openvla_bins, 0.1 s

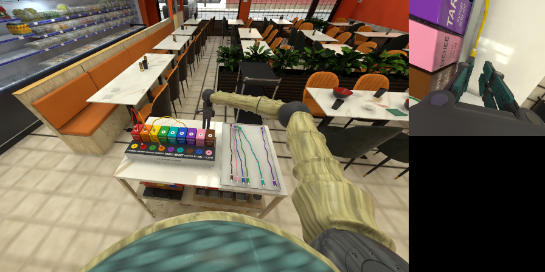R 11 -61 1022, -7 81 58, 5 -57 82, 21. Base. Head -11 46. Camera 1687, 0 -70 -72

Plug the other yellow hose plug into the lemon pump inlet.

121 138 133 123 119 138 48 128 128 128 128 128
